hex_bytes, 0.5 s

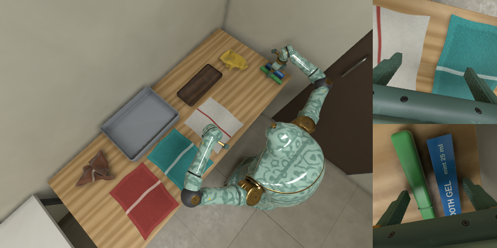R 605 1157 801, 1 100 0, 75 0 66, 93. L 100 1018 236, 0 100 0, -70 0 -72, 110. Base. Camera 1180, -2 94 33, 100 2 0

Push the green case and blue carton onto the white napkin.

7FC80984F800800800308800800800800800800000800800800
